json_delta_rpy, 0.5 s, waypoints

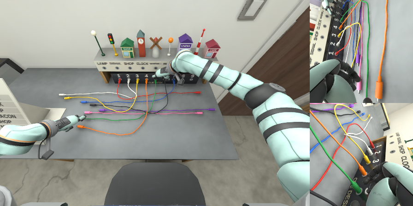R 612 -34 71, 34 -6 -94, 16 99 0, 23, tips 14 15 91, 13 64 91, 6 36 60. L 356 371 35, 28 31 -91, -75 67 0, 22, tips 13 -15 91, 13 -64 92, 5 -37 62. Base. Head 0 46. Camera 169 2 500, 55 0 -83, 0 -100 0

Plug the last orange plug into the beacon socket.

{"right": {"position": {"x": -20.0, "y": -86.2, "z": 8.2}, "rotation": {"roll": -0.1, "pitch": -1.8, "yaw": -31.9}, "grip": 0.29, "thumb": {"thumb_x": -0.2, "thumb_y": -0.3, "thumb_z": 0.1}, "index": {"index_x": 0.0, "index_y": -0.3, "index_z": 0.1}, "middle": {"middle_x": 0.0, "middle_y": -0.3, "middle_z": 1.4}}, "left": {"position": {"x": -0.2, "y": -0.8, "z": -0.2}, "rotation": {"roll": 0.1, "pitch": 0.1, "yaw": 0.0}, "thumb": {"thumb_x": 0.3, "thumb_y": -0.2, "thumb_z": 0.0}, "index": {"index_x": -0.4, "index_y": 0.1, "index_z": 0.0}, "middle": {"middle_x": 0.0, "middle_y": 0.0, "middle_z": -0.4}}, "base": {"forward": 0.0, "left": -0.1, "turn_left": 0.0}, "head": {"pan": 0.2, "tilt": -0.1}}
